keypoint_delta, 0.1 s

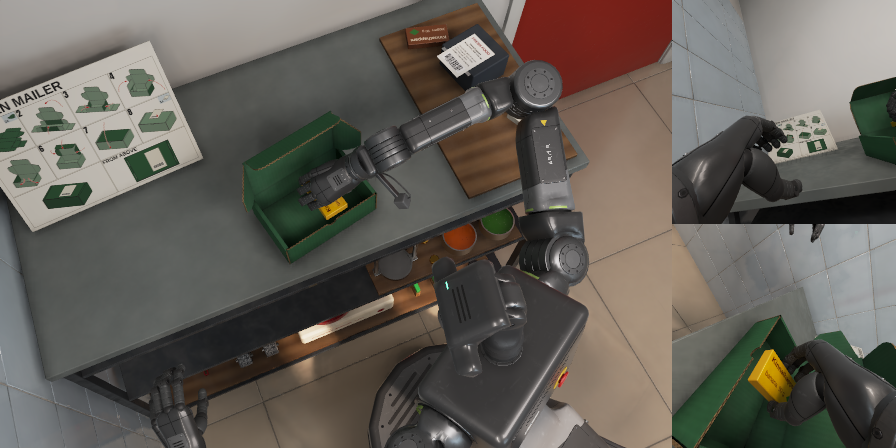R -75 1226 628, -27 88 38, -82 0 -57, 49, tips 15 14 124, 20 78 126, 5 78 125, -12 72 121, -28 74 109. L -318 1202 225, -8 49 87, 42 81 -42, 60, tips 15 -10 125, 21 -84 125, 4 -84 125, -12 -85 121, -28 -87 109. Base. Camera 2191, -4 91 41, 100 4 0

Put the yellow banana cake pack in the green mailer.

R495544506487500491512500509t501510499i500494499m500494499r500500500l500500500 L500500500498496502502503498t500500500i500500500m500500500r500500500l500500500 B500500500
